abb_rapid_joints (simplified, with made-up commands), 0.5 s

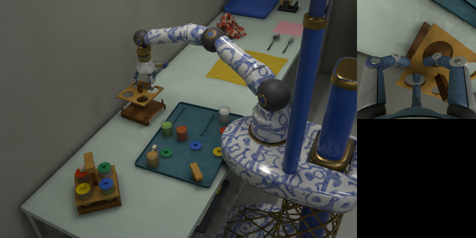R joints -149 -72 -121 51 -55 79 -76, 678 -102 931, 0 2 -100, 5 100 2, 28, tips 0 -22 131, 20 11 131, -19 11 131. Torso joints 577. Base. Camera -220 1063 1927, 42 -65 -63, -87 -49 -7
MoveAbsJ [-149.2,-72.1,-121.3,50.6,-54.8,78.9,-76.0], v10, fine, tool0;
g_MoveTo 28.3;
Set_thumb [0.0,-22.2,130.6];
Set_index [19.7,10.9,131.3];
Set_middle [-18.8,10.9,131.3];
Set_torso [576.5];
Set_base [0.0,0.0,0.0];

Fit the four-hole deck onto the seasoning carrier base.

MoveAbsJ [-149.6,-75.5,-124.9,52.0,-54.8,73.2,-75.6], v150, fine, tool0;
g_MoveTo 13.6;
Set_thumb [0.0,-11.1,124.7];
Set_index [0.8,2.3,119.1];
Set_middle [0.1,1.9,117.5];
